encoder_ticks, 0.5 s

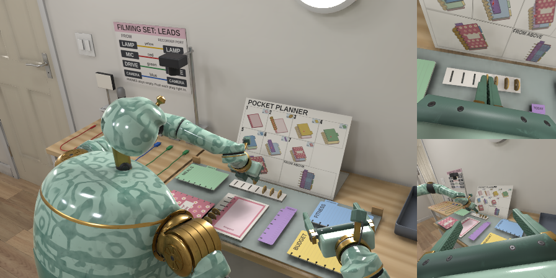R joints 5 43 54 120 -88 92 -71, 412 -394 1084, 67 74 -7, 74 -66 12, 110. L joints 108 12 -109 85 -146 83 69, 650 41 876, 60 8 -80, 14 -99 0, 2. Torso joints 228. Base. Camera -329 -786 1739, 60 64 -48, 71 -71 -7
2101,2533,2665,3412,1044,3090,1242,110,3281,2180,808,3017,388,2991,2834,2,228,0,0,2048

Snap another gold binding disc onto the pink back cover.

2101,2533,2665,3412,1043,3090,1242,110,3282,2313,805,3209,344,2861,2763,0,228,0,0,2048
